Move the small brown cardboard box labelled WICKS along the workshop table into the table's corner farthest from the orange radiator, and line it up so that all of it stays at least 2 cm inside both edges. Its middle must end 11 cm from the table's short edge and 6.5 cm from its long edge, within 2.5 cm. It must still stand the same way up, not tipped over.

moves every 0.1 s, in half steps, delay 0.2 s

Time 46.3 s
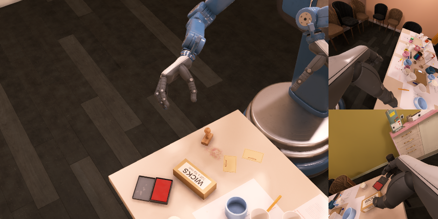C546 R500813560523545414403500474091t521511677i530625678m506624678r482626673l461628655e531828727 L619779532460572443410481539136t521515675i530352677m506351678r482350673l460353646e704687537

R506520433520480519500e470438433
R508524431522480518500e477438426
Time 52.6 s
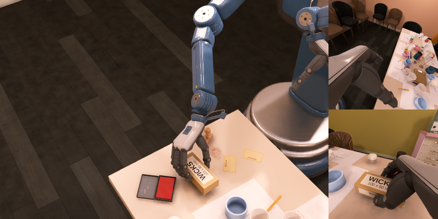C546 R514858509519584449418485444071t521516676i530609678m506608678r482606673l461611655e534794669 L619779532460572443410481539136t521515675i530352677m506351678r482350673l460353646e704686537

R506496506
hold
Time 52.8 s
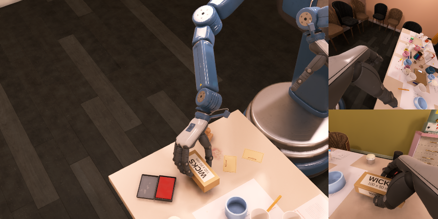C546 R516857511517584448416485448071t521516676i530609678m506608678r482606673l461610655e533795671 L619779532460572443410481539136t521515675i530352677m506351678r482350673l460353646e704686537

hold
R514496511
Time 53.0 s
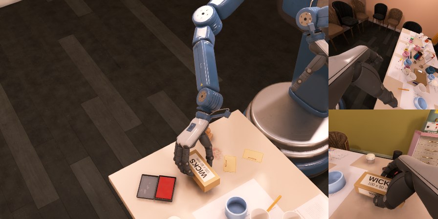C546 R516857511517584449416485448071t521516676i530609678m506608678r482606673l461610655e533795671 L619779532460572443410481539136t521515675i530352677m506351678r482350673l460353646e703686537

R530494521
R553492531
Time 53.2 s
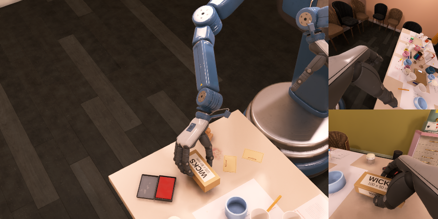C546 R516857511517584449416486448071t521516676i530609678m506608678r482606673l461610655e533795671 L619779532460572443410481539136t521515675i530352677m506351678r482350673l460353646e703686537

R572490538e489520531
R586490546e488520533
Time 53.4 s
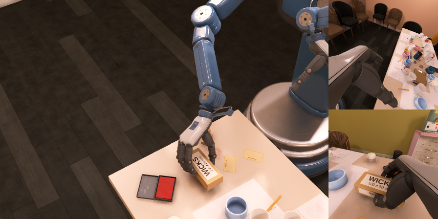C546 R520857514517584449416485448071t521516676i530610678m505608678r482606673l461610655e532796673 L619779532460572443410481539136t521515675i530352677m506351678r482350673l460353646e703686537

R594490549e491522533
R597492552501496499500e495524528
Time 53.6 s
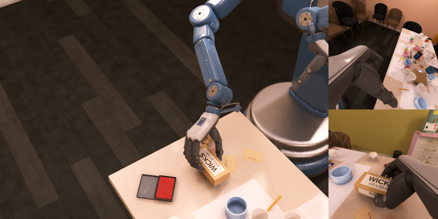C546 R526856517516584449416485448071t521516676i530609678m505608678r482606673l461610655e531799677 L619779532460572443410481539136t521515675i530352677m506351678r482350673l460353646e704687537

R597492552e498522526
R595492555e499520524
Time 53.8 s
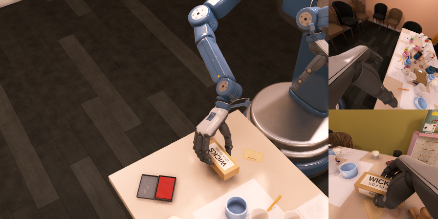C546 R539855524516584448416485449071t521516676i530609678m505608678r482606673l461610655e529802682 L619779532460572443410481539136t521515675i530352677m506351678r482350673l460353646e704687537

R593492559e499520524
R585494567e499522530
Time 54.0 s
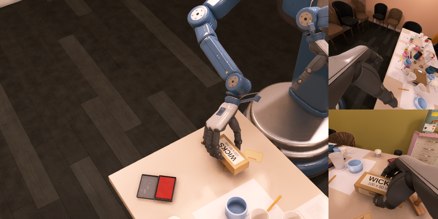C546 R549854530516584448416484448071t521516676i530609678m505608678r482606673l461610655e529805685 L619779532460572443410481539136t521515675i530352677m506351678r482350673l460353646e704687537

R577498576e495522537
R556502589e488522553
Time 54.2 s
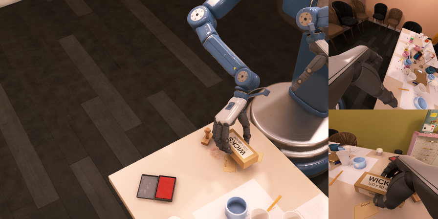C546 R559853537516584448416485448071t521516676i530609678m505608678r482606673l461610655e529807688 L619779532460572443410481539136t521515675i530352677m506351678r482350673l460353646e704687537

R532510597e482520568
R505516599e475512581
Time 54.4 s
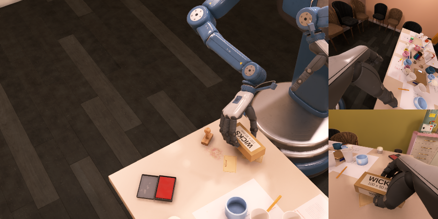C546 R566853545516584448416484448071t521516676i530609678m505608678r482606673l461610655e528810693 L619779532460572443410481540136t521515675i530352677m506351678r482350673l460353646e703686537

R488524594e476508585
R485532571e483508570
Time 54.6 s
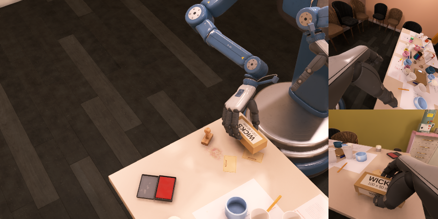C546 R568854556516584448416484448071t521516676i530609678m505608678r482606673l461610655e527813700 L619779532460572443410481540136t521515675i530352677m506351678r482350673l460353646e703687537

R491536547e494510547
R496532524501498499500e501510525
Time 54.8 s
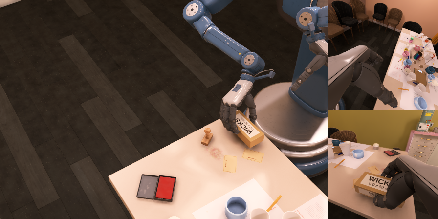C546 R567856564517584448416485448071t521516676i530609678m505608678r482606673l461610655e524814710 L619779532460572443410481540136t521515675i530352677m506351678r482350673l460353646e704687537

R499522510e502506510
hold
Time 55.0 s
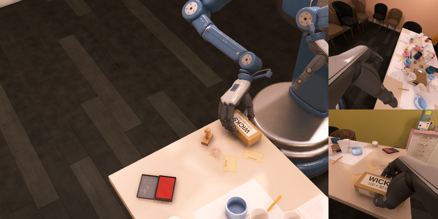C546 R565862569517584449416485447071t521516676i530609678m505608678r482606673l461610655e523815715 L619779532460572443410481539136t521515675i530352677m506351678r482350673l460353646e704687537

R500502503
hold
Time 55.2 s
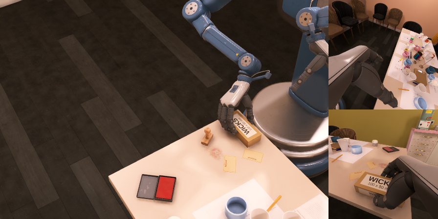C546 R565864570518584449417485447071t521516676i530609678m506608678r482606673l461610655e524816716 L619779532460572443410481539136t521515675i530352677m506351678r482350673l460353646e704687537

hold
R500500503t500505500i500497500
Rt500502500i500499500m500499500r500499500
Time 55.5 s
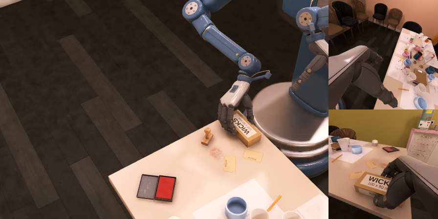C546 R565864570518584449417485447071t522516676i530609678m506608678r482606673l461610655e524816716 L619779532460572443410481539136t521515675i530352677m506351678r482350673l460353646e703687537

Rt500499500i500501500m500501500r500501500
R500498503l500501500
Rt500499500i500501500m500501500r500502500l500502500
R500498503i500501500m500501500
Rt500497500i500503500m500503500r500503500l500504500
R500496503t500494500i500508500m500509500r500508500l500509500
R500484503t500492500i500511500m500513500r500514500l500512500
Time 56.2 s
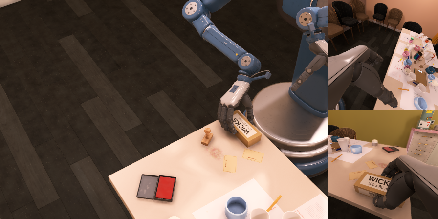C546 R565864570518584449416486447074t522514676i530611678m505609678r482608673l461612655e523816717 L619779532460572443410481539136t521515675i530352677m506351678r482350673l460353646e704687537

R497466506t500491500i500512500m500514500r500516500l500512499
R497444511t500491500i500511500m500512500r500514500l500510498e483474500
